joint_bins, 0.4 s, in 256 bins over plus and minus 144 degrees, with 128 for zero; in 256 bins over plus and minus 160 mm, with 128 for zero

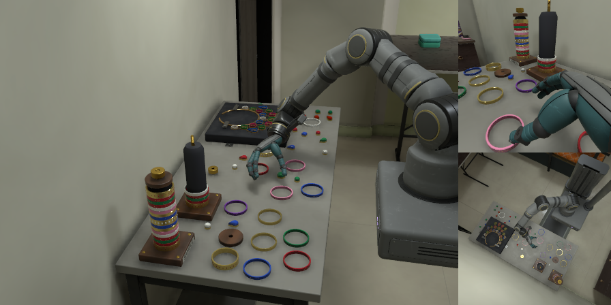R joints 51 61 16 83 44 72 -82, 447 -101 48, -31 67 -67, 86 49 10, 68, tips 13 -1 105, 18 79 106, 3 80 106. Torso joints 537. Base. Camera 262 980 709, 23 -85 -48, -97 -24 -4

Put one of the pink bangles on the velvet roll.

129 127 128 130 128 128 126 214 128 128 128 128 128 128 128 128 128 128 128 128 128
